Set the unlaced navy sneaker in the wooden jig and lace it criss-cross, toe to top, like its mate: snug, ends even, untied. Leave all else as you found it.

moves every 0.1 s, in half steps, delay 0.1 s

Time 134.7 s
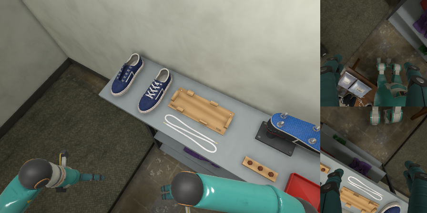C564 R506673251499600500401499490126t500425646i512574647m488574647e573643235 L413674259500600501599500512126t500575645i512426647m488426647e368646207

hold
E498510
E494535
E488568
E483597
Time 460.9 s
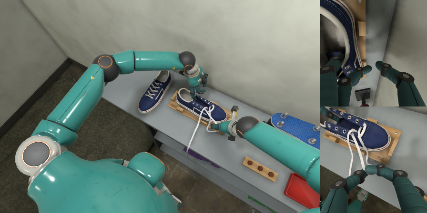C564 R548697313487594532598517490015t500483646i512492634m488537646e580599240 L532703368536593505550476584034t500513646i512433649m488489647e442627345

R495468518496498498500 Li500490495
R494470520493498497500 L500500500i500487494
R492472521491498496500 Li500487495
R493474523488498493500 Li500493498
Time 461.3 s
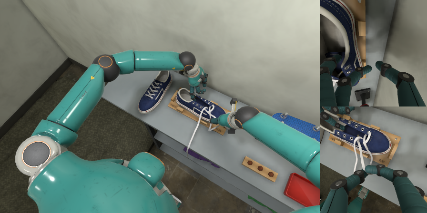C564 R546691317488596527598515490015t500483646i512492634m488537646e578597243 L532703368536593505550476583040t500513646i512421643m488489647e442627345

R493472526487496491500 Li500502502
R491474527486496492500 Li500508504
R491478527483494492500 Li500514506
R491482530487492491500 Li500518506
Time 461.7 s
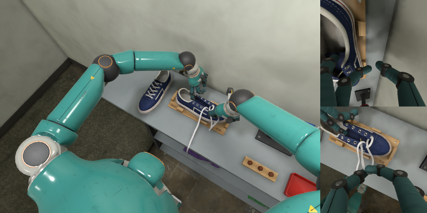C564 R545686322493598518599509492015t500483646i512492634m488537646e574595249 L532703368536593505550476583040t500513646i512422645m488489647e442627345

R492486531493488493500 Li500518506
R498496527501482494500e483502522 Li500514504
R503508519507478496500 Li500504501
R506510513510480496500 Li500491498
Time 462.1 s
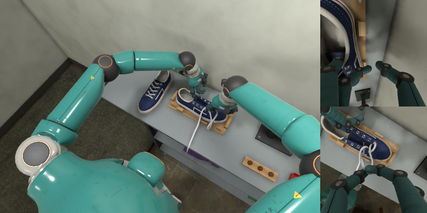C564 R544684328496599515600503505015t500483646i512492634m488537646e569595256 L532703368536593505550476583031t500513646i512439650m488489647e442627345

R504510507508484497500 Li500481493
R504506502504490500500 Li500481493
Li500482492
Li500486493
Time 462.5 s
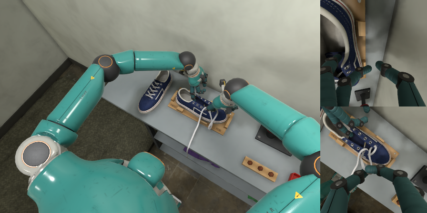C564 R545686329495598518599502513015t500483646i512492634m488537646e570597256 L532703368536593505550476583041t500513646i512421644m488489647e442627345

Li500498499
Li500508504
Li500512505
Li500518507
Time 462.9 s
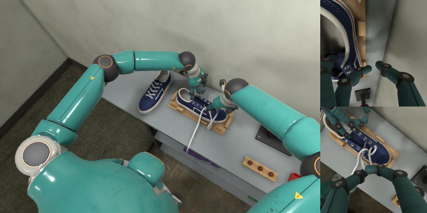C564 R545686329495598518599502513015t500483646i512492634m488537646e570597256 L532703368536593505550476583041t500513646i512421644m488489647e442627345

Li500519506
R504504500504496502500 L500494500i500519506
R508506497509492504500 L500488500
R512510497513486506500 L499478498i500501501
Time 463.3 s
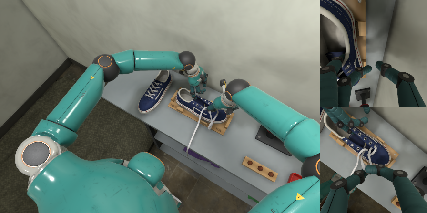C564 R546686329494598521599503516015t500483646i512492634m488537646e571598254 L532702368536593505550476583031t500513646i512440650m488489647e442626345

R514512496517482508500 L501468497i500488497
R517516496517482508500 L507462496500502500500i500481493
R516516495517482508500 L512466490500508500500i500481493
R514512496514486508500 L521478482502518499500i500485493
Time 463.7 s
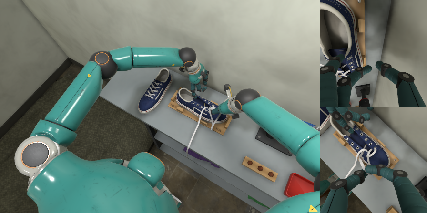C564 R549689329485594531595506529015t500483646i512492634m488537646e578603247 L534694366537593504552476582039t500513646i512424646m488489647e442622345

R509508499510490505500 L532486472503526498500i500499499
R504504500 L541490467503530498500i500507502
L539494468503530498500i500509504
L531496473503524498500
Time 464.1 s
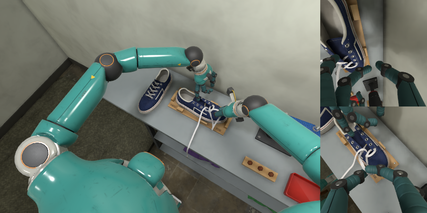C564 R550690328481592535594506534015t500483646i512492634m488537646e580605244 L540692361538592500565473571039t500513646i512423645m488489647e446623343

L520498483502516499500
L510498494
Li500501500
hold
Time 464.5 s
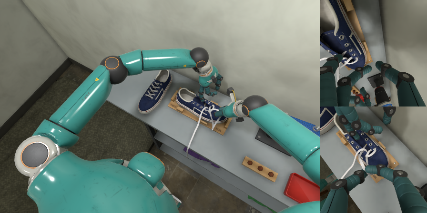C564 R550690328481592535594506534015t500483646i512492634m488537646e580605244 L544692358539592497572472564038t500513646i512427647m488489647e451624341

hold
R498502501501500502500 L503508498
R498504501502502503500 L508518497
R500504500502502503500 L513530494498502501500
R502504499502502503500 L516534492
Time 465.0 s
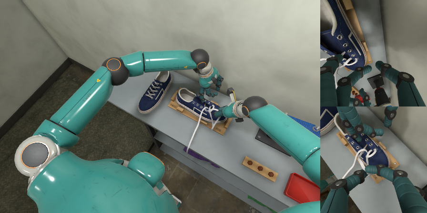C564 R550691329480591536594507533015t500483646i512492634m488537646e580606243 L546695357538592496572473564037t500513646i512428647m488489647e453627339

L516532492
L515524493
L513518491
L512514492
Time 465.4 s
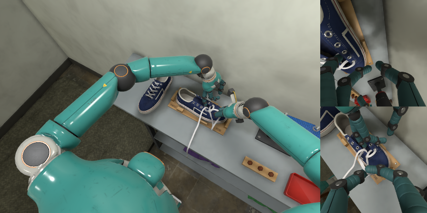C564 R550691328480591537594508532015t500483646i512492634m488537646e580606243 L549701355538592496572473564038t500513646i512427646m488489647e457631336

R500500500 L510514494i500501501
L506514498
L502512499i500501500
L500508500
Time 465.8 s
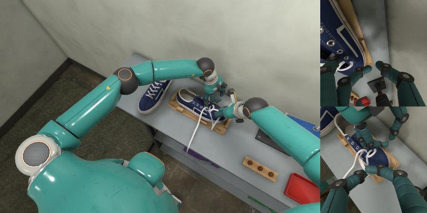C564 R550691328480591537594508532015t500483646i512492634m488537646e580606243 L550703355538592496572473564038t500513646i512427647m488489647e459633335

L500506500i500502500
Li500503501
hold
Li500504502
hold
L499502503i500504502
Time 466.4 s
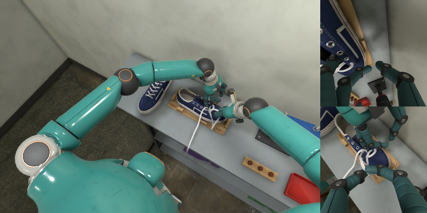C564 R550691328480591537594508532015t500483646i512492634m488537646e580606243 L550704354538592495572474564037t500513646i512428647m488489647e459633334

R499502498500502500500 L496500505i500504502
R499504498498504501500 L491500508
R499506498499504503500 L488500510
R499508498499504503500 L486498511i500501500
R499508498498506501500 L485498514i500499499
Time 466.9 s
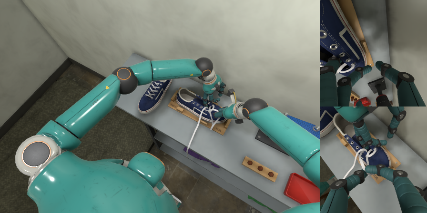C564 R550692328479591537595509530015t500483646i512492634m488537646e580606243 L549704355538592495572473564036t500513646i512430648m488489647e457633336

R496508498500506500500 L485498514i500497498
R496508498500506500500 L488498510i500496497
R499508498498504501500 L489498509i500495497
R497504499498502501500 L491500508i500494498
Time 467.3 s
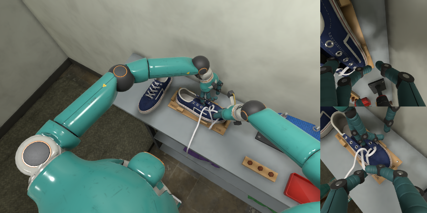C564 R549694327481591537596510526015t500483646i512492634m488537646e580606243 L546703358538592496572473564037t500513646i512428646m488489647e454632338

R498502501
L495502503500502500500i500498501
Li500499501
R500500500 Li500499501
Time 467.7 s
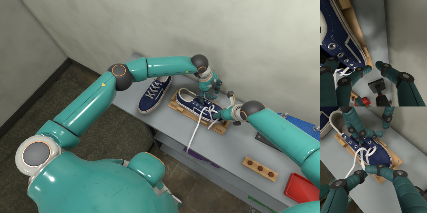C564 R549694327480591537596511525015t500483646i512492634m488537646e580607244 L545702358539592495572473564037t500513646i512428647m488489647e453632339

Li500498500
Li500496499
L497500502i500495497
L497494502i500494496
L500482500i500493495
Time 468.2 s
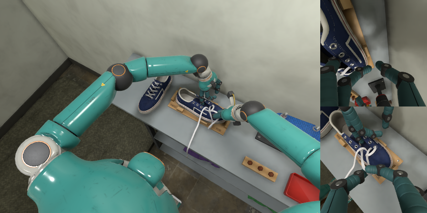C564 R549695327480591537596511525015t500483646i512492634m488537646e580607244 L544702358538592495572474564038t500513646i512426647m488489647e453631339

L499470498i500495496
L496464498502500499500i500500499
L496462498i500505503
L497468499502500499500
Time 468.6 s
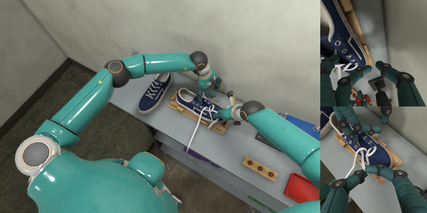C564 R549694327480591537596510525015t500483646i512492634m488537646e580607244 L544696358539592496572472564040t500513646i512422643m488489647e451627341

L499478498i500504503
L500490500
hold
L500498500
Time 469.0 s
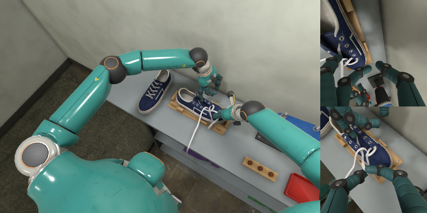C564 R549694327480591537596510525015t500483646i512492634m488537646e580607244 L544692358539592497572472564038t500513646i512427646m488489647e450625341

Li500501500
L498502501
L498512504497500502500
L498522504493502504500
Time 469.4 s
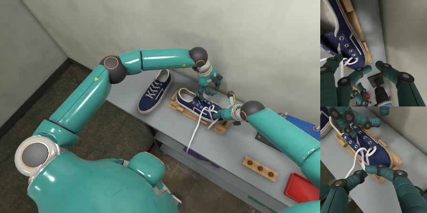C564 R549694327480591537596510525015t500483646i512492634m488537646e580607244 L543692358539592496572472564037t500513646i512428647m488489647e450625341

L497528502493504504500
L496532500493502504500
L496528500
Re496492505 L498522497
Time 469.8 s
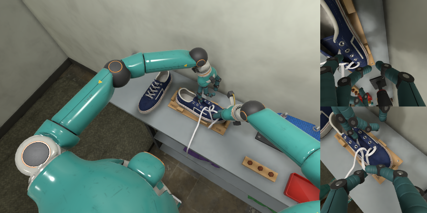C564 R549694327480591537596510525015t500483646i512492634m488537646e580607244 L542698359536593491574478564037t500513646i512428647m488489647e453630339

R498502501500502500500 L499518498
R495506503497502499500 L500516500
R495512503496502498500 L498512504502500499500
R494512506495504496500 L493506507503500498500
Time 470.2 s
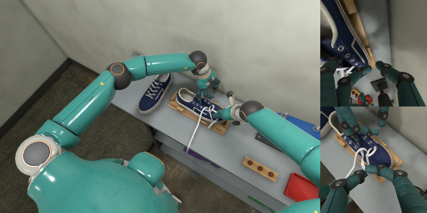C564 R548695328481591536596510524015t500483646i512492634m488537646e579606246 L542702358536593491574478564037t500513646i512428646m488489647e452632339

R493512507495504496500 L488500510505498497500
R493512507496504498500 L484496512507498496500
R492512505496504498500 L484496512507498496500
R492512505493504497500 L484496512507496496500
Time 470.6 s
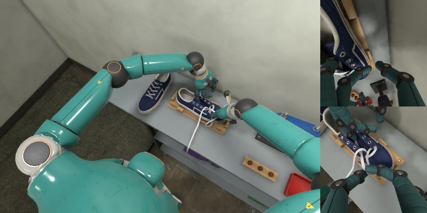C564 R547698329484593533597509521015t500483646i512492634m488537646e577606250 L540701361538592495572473564037t500513646i512428646m488489647e447630342

R491510508493504497500 L484496512507496496500
R491510508496504498500 L484496512507498496500
R494508506496502498500 L486494511505498497500
R496506505497502499500 L487490509505498497500
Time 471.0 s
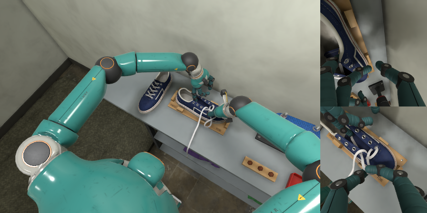C564 R545700331487594530598508518015t500483646i512492634m488537646e574607254 L536701363541591501570468564037t500513646i512428646m488489647e442628345

R498504504 L492484505
L495480503502500499500
L497474499
L498472497
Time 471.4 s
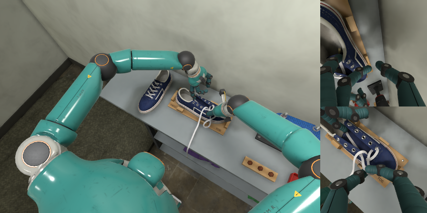C564 R545701331487595529598508517015t500483646i512492634m488537646e574607254 L535697364542590503569466564037t500513646i512428646m488489647e440626346

L498474497e496476500
L498478497
hold
L499498498
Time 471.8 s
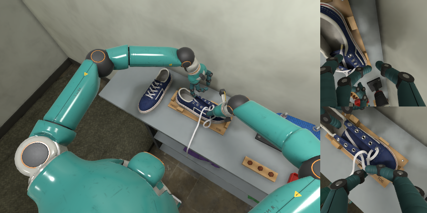C564 R545701331487595529598508517015t500483646i512492634m488537646e574607254 L534692364543590503569465564037t500513646i512428646m488489647e439621347

hold
hold
L510506496495502503500
L516514492490504506500
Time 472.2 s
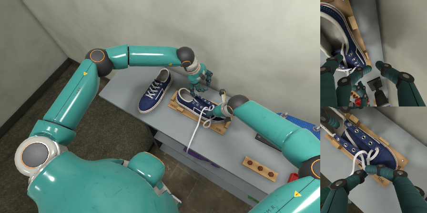C564 R545701331487595529598508517015t500483646i512492634m488537646e574607254 L535692364542591502570467564037t500513646i512428646m488489647e440622346

L522524486487506509500
L522526486487506509500
L514526489490504506500
L506524494
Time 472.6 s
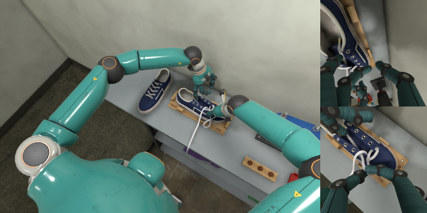C564 R545701331487595529598508517015t500483646i512492634m488537646e574607254 L539697361536593491574477564037t500513646i512428646m488489647e448628342

L501522497
L497520499500500500500
R499502503499500498500 L498516501
R498504504498498497500 L497512502
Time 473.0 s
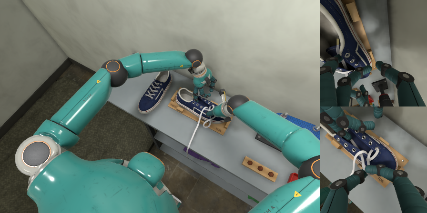C564 R545701331487595529598508517015t500483646i512492634m488537646e573607255 L539701360536593491574478564037t500513646i512428646m488489647e449630341

R494506506498498497500 L492506505
R495506508495498496500 L485502510502500499500
R495506510495496496500 L483498511
R495506510497496495500 L483496511502498499500
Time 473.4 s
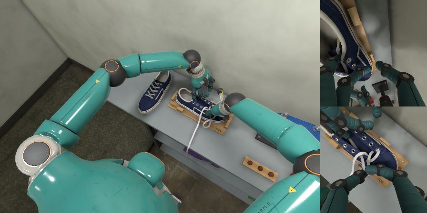C564 R544702333489596526598506519015t500483646i512492634m488537646e571608258 L536702362536593492574477563037t500513646i512428646m488489647e446630343

R495506508497498495500 L490490506
R496504505498498497500 L494482506
R499502503 L499476503
L499472503500502500500
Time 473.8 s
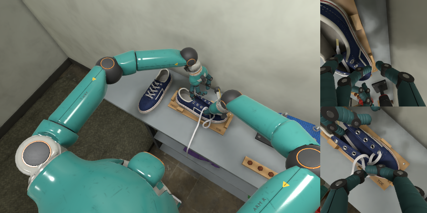C564 R543703334492597524598503521015t500483646i512492634m488537646e570608260 L534699363537593492573476564037t500513646i512428646m488489647e444628344

L494470499501504502500
L482474495502506506500
L460486485502514515500
L438496478504522521500
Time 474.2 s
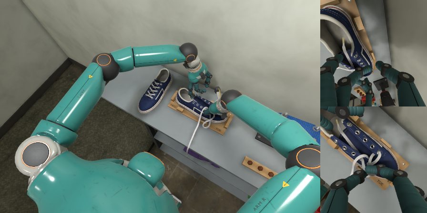C564 R543703334491597525598503521015t500483646i512492634m488537646e570608260 L530694362531595492578479559037t500513646i512428646m488489647e442624345

L433504476503524524500
L441508478501520521500
L464512485501512513500
L484516494
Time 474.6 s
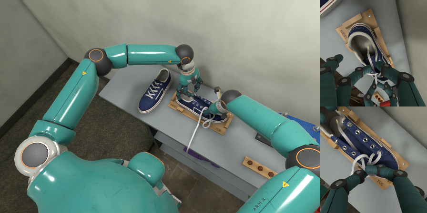C564 R543703334491597525598503521015t500483646i512492634m488537646e570608260 L518695357517598490588490547037t500513646i512428646m488489647e437621347

L497512499
hold
L502500499500502500500
hold
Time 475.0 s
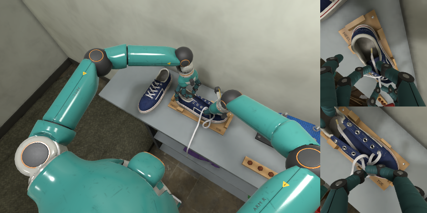C564 R543703334491597525598503521015t500483646i512492634m488537646e570608260 L517697357516598490588490546037t500513646i512428646m488489647e438621347

L500500500
hold
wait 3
L500500500502506499500
L501502502506514498500
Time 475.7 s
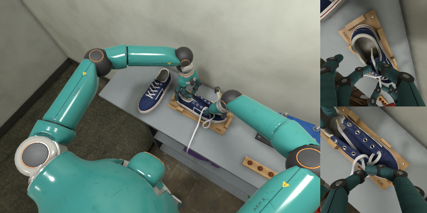C564 R543703334491597525598503521015t500483646i512492634m488537646e570608260 L517697357516598490589490545037t500513646i512428646m488489647e437621347

L499502503511524498500
L499502503514530496500
L498502504517534496500
L498504504515534498500
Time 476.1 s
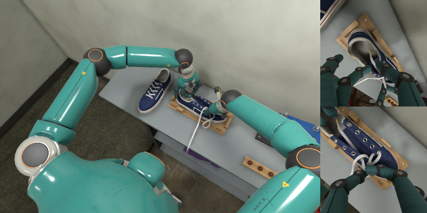C564 R543703334491597525598503521015t500483646i512492634m488537646e570608260 L517697358517599497596484524037t500513646i512428646m488489647e437621347

L498504504514534496500
L498504504514534496500
L498502504517534496500
L497502502517532496500
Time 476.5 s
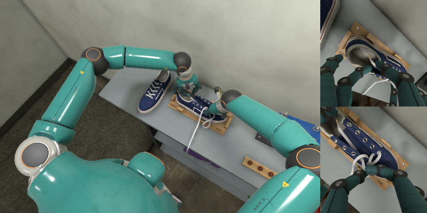C564 R543703334491597524598503521015t500483646i512492634m488537646e570608260 L517698359519598503598481497037t500513646i512428646m488489647e435620348

L498504504514532496500
L498504504514534496500
L498504504515534498500
L498504504514532496500
